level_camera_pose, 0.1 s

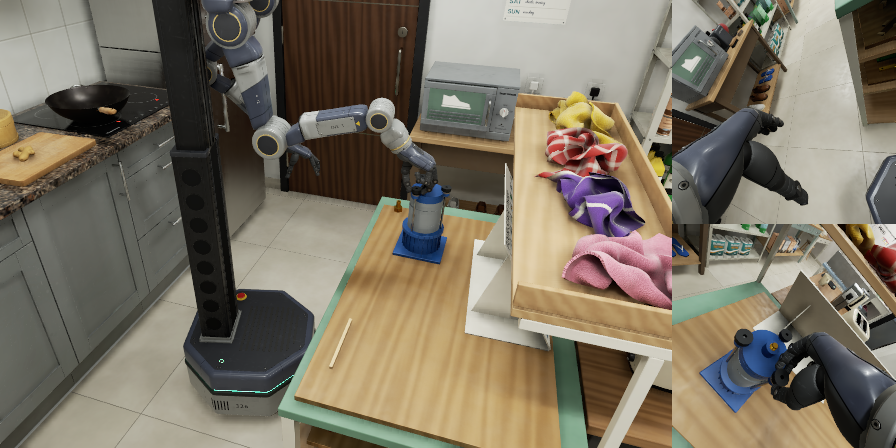R 230 623 1185, 0 100 0, 100 0 -2, 21, tips 15 27 125, 23 63 126, 6 64 126, -10 40 66, -21 39 59. L -115 858 1734, 0 100 0, -97 0 -26, 96, tips 15 12 123, 21 -106 124, 4 -106 125, -13 -107 122, -28 -104 102. Base. Camera 1655, 1 53 85, 100 -2 0
R558656546500600500600500498021t500500500i500500500m500500500r500500500l500500500 L471714684500600500403500474096t500500500i500500500m500500500r500500500l500500500 B500500500

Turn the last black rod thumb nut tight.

R558656546500600500588500452004t502517495i499491497m499490496r500500497l500500497 L471714683500600500403500474096
